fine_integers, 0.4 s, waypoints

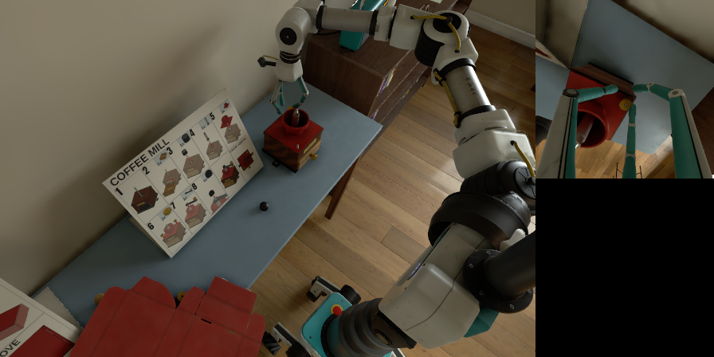R 648 -277 124, 0 0 -100, 5 -100 0, 39, tips 0 -22 199, 20 12 199, -16 28 200. Base. Camera 149 320 919, 36 -38 -85, -70 -72 3
64807,-27747,12410,31405,730,0,3905,0,-2179,19907,2011,1219,19926,-1592,2830,19993,0,0,0

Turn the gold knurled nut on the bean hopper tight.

61350,-31231,12523,30895,-5780,-35,3295,0,-2254,19925,1964,1255,19895,-2015,1017,19962,37,89,24
